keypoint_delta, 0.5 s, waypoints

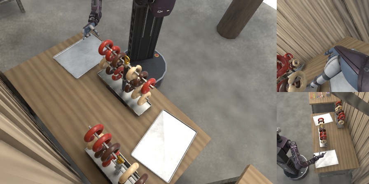R -198 969 964, 41 18 -89, -91 0 -42, 61, tips 12 -11 103, 13 89 104, 5 37 63, -8 34 55, -18 33 49. Base. Camera 1158, 10 86 50, 99 -12 0

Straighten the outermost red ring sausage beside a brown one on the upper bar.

done
